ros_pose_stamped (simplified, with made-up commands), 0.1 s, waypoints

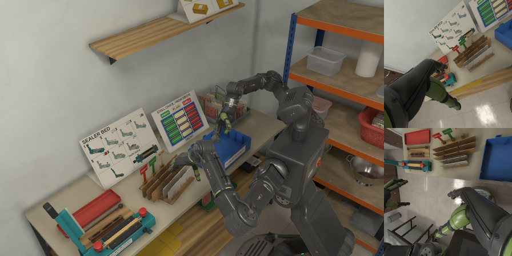R 328 117 395, -57 75 -33, 55 5 -83, 96, tips 15 -12 123, 23 106 124, 6 106 125, -10 40 67, -21 39 60. L 340 371 344, 0 0 -100, -100 0 0, 96, tips 15 12 123, 21 -106 124, 4 -106 125, -13 -107 122, -28 -104 102. Base. Camera -343 1162 1361, 51 -62 -60, -79 -61 -4
right_pose: {position: {x: 0.3279, y: 0.1173, z: 0.3951}, orientation: {x: -0.688, y: -0.440, z: 0.047, w: 0.575}}
right_gripper: {position: 0.0960}
right_thumb: {thumb_x: 0.0152, thumb_y: -0.0123, thumb_z: 0.1230}
right_index: {index_x: 0.0232, index_y: 0.1056, index_z: 0.1243}
right_middle: {middle_x: 0.0059, middle_y: 0.1063, middle_z: 0.1253}
right_ring: {ring_x: -0.0101, ring_y: 0.0399, ring_z: 0.0666}
right_little: {little_x: -0.0214, little_y: 0.0389, little_z: 0.0595}
left_pose: {position: {x: 0.3402, y: 0.3708, z: 0.3437}, orientation: {x: 0.707, y: -0.707, z: 0.000, w: 0.001}}
left_gripper: {position: 0.0960}
left_thumb: {thumb_x: 0.0150, thumb_y: 0.0120, thumb_z: 0.1231}
left_index: {index_x: 0.0211, index_y: -0.1056, index_z: 0.1242}
left_middle: {middle_x: 0.0040, middle_y: -0.1062, middle_z: 0.1253}
left_ring: {ring_x: -0.0126, ring_y: -0.1069, ring_z: 0.1215}
left_little: {little_x: -0.0282, little_y: -0.1044, little_z: 0.1022}
base: {forward: 0.0000, left: 0.0000, turn_left: 0.000}

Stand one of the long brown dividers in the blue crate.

right_pose: {position: {x: 0.3275, y: 0.1169, z: 0.3952}, orientation: {x: -0.690, y: -0.442, z: 0.046, w: 0.572}}
right_thumb: {thumb_x: 0.0149, thumb_y: -0.0120, thumb_z: 0.1231}
right_index: {index_x: 0.0231, index_y: 0.1057, index_z: 0.1242}
right_middle: {middle_x: 0.0060, middle_y: 0.1063, middle_z: 0.1253}
right_ring: {ring_x: -0.0102, ring_y: 0.0400, ring_z: 0.0670}
right_little: {little_x: -0.0207, little_y: 0.0388, little_z: 0.0594}
left_pose: {position: {x: 0.3400, y: 0.3704, z: 0.3439}, orientation: {x: 0.707, y: -0.707, z: 0.000, w: 0.001}}
base: {forward: -0.0139, left: 0.0939, turn_left: 0.021}
